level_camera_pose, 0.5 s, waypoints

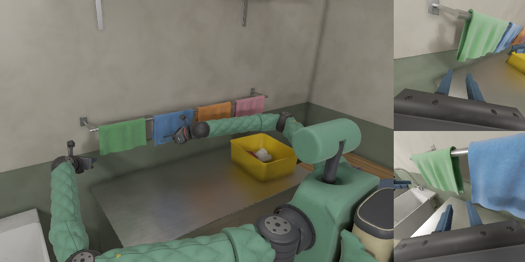R -151 650 1385, -89 37 25, 27 1 96, 32. L -470 668 1185, 15 34 93, 99 0 -16, 32. Base. Camera 948, 1 40 92, 100 -3 0
R462663596411537525527501596032 L382667546515534593599500484032 B500500500

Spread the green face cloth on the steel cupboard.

R451666598409534525526500597032 L385668557
